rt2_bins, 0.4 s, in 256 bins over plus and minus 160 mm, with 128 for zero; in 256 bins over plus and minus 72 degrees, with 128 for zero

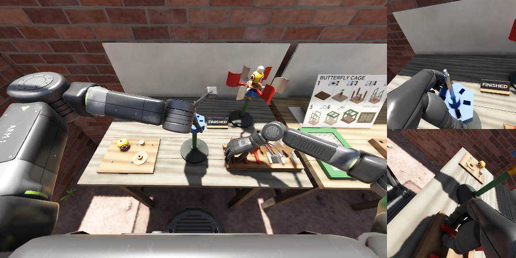R 356 -196 45, -1 0 -100, 1 100 0, 18, tips 15 29 124, 21 62 126, 4 62 125, -12 62 122, -28 64 109. L 429 -2 230, 23 -38 -90, -87 -49 -1, 82, tips 15 5 125, 21 -92 126, 4 -93 125, -12 -93 122, -28 -90 109. Base. Head 0 50. Camera 70 -2 611, 64 0 -77, 0 -100 0

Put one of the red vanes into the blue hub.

0 128 128 128 128 128 128 245 128 132 128 128 122 127 128 123 128 128 122 128 128 122 128 114 154 152 129 128 127 2 128 131 127 128 121 128 128 121 128 128 120 128 128 120 124 128 128 128 128 128
